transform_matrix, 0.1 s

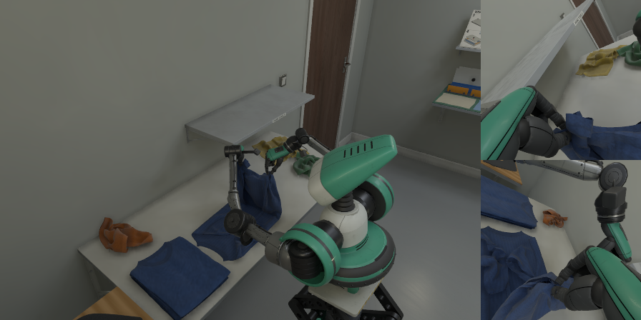R 486 -156 285, 17 8 -98, 60 78 17, 0, tips 16 44 124, 17 60 126, 7 45 63, -10 43 56, -22 42 51. L 650 -126 285, 17 -24 -96, -61 74 -29, 0, tips 15 -36 125, 17 -51 125, 6 -45 63, -10 -43 56, -22 -42 51. Base. Camera -317 886 1170, 59 -61 -53, -73 -68 -2
right matrix: -0.781 0.600 0.171 0.486 0.618 0.782 0.083 -0.156 -0.084 0.171 -0.982 0.285; gripper: 0.000; thumb: 0.016 0.044 0.124; index: 0.017 0.060 0.126; middle: 0.007 0.045 0.063; ring: -0.010 0.043 0.056; little: -0.022 0.042 0.051
left matrix: -0.776 -0.608 0.168 0.650 -0.630 0.738 -0.243 -0.126 0.024 -0.294 -0.955 0.285; gripper: 0.000; thumb: 0.015 -0.036 0.125; index: 0.017 -0.051 0.125; middle: 0.006 -0.045 0.063; ring: -0.010 -0.043 0.056; little: -0.022 -0.042 0.051
base: 0.000 0.000 0.000

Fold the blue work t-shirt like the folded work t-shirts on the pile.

right matrix: -0.782 0.600 0.169 0.485 0.616 0.785 0.064 -0.140 -0.094 0.154 -0.984 0.278; gripper: 0.001; thumb: 0.017 0.064 0.115; index: 0.019 0.040 0.117; little: -0.021 0.042 0.051
left matrix: -0.776 -0.609 0.165 0.648 -0.630 0.732 -0.260 -0.109 0.037 -0.306 -0.951 0.278; thumb: 0.017 -0.058 0.116; index: 0.020 -0.030 0.115; middle: 0.006 -0.044 0.063; ring: -0.011 -0.043 0.056
